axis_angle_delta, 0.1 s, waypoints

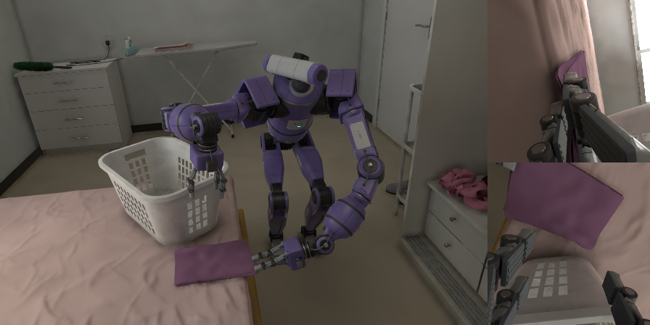R 599 -421 760, -11 -14 -98, 31 -94 10, 80. L 639 -262 455, 7 -98 -17, 1 -17 99, 5. Camera 1687 -349 1375, -90 5 -43, 9 99 -7

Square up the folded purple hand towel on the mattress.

right position: 0.0 0.0 0.0; rotation: 0.27 0.95 0.13 0.7
left position: 0.0 0.2 -0.3; rotation: 0.23 -0.23 0.95 0.7; gripper: 4.6
